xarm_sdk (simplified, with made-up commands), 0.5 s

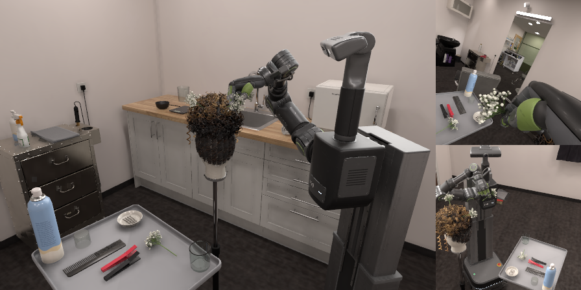R 372 -121 1368, 38 27 -89, 89 -35 27, 0, tips 16 47 112, 21 55 111, 6 50 61, -12 48 55, -26 46 51. Camera 575 769 1601, -16 -92 -37, -99 17 0
arm.set_servo_cartesian([372.4, -121.2, 1368.1, 163.0, -21.7, 74.8])
arm.set_gripper_position(0)
arm.move_thumb(15.5, 46.8, 112.1)
arm.move_index(21.4, 55.2, 110.7)
arm.move_middle(6.3, 50.1, 61.4)
arm.move_ring(-12.0, 47.9, 55.3)
arm.move_little(-25.8, 45.9, 50.6)

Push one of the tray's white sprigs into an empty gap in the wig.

arm.set_servo_cartesian([399.8, -221.1, 1372.8, 168.2, -27.0, 61.1])
arm.move_thumb(21.5, 61.8, 106.1)
arm.move_index(22.5, 43.8, 106.0)
arm.move_middle(6.3, 50.1, 61.9)
arm.move_ring(-12.0, 47.9, 55.2)
arm.move_little(-25.6, 45.9, 50.5)
